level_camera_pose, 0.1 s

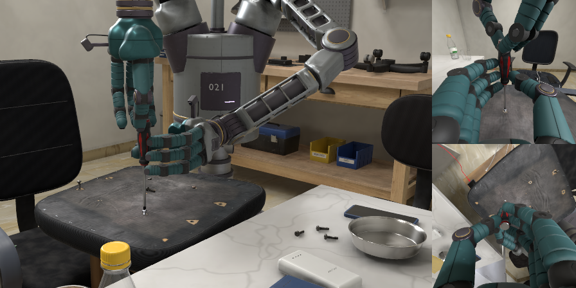R -184 247 1222, 0 100 0, -32 0 95, 19, tips 0 -22 231, 37 8 232, 0 26 235, -37 18 234. L -162 341 1238, -60 1 -80, -80 0 60, 19, tips 0 26 232, 37 -26 234, 0 -21 235, -37 -15 235. Camera 461, 0 25 97, 100 -1 0
R454562555500600500468500595019t500500500i500500500m500500500r500500500 L460585559440501420420500560019t500500500i500500500m500500500r500500500

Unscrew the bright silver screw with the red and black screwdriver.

R455563554500600499428500570004t500509497m500492498r500494499 L459585559440501420420500560003t500496499i500503499m500502499r500502499
